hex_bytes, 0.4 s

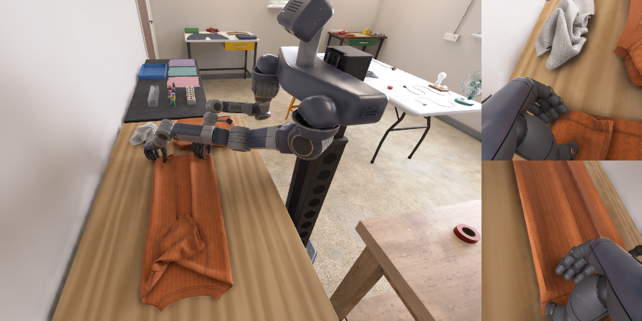R -148 689 911, 0 100 0, -47 0 -89, 39, tips 14 19 124, 21 74 126, 4 74 125, -13 75 122, -28 76 109. L -361 690 867, 0 100 0, 79 0 -61, 39, tips 15 -20 124, 21 -74 125, 4 -74 125, -12 -75 122, -27 -76 110. Base. Camera 1507, 2 62 78, 100 -4 0

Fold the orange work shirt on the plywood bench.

8017F8808800800800A6880683E7FD7FF7B47FE8007CD8028007C58017FF7D1800800800800800800800A5C8007C77FF8078437FE80084180080084D8007FF829800800800800
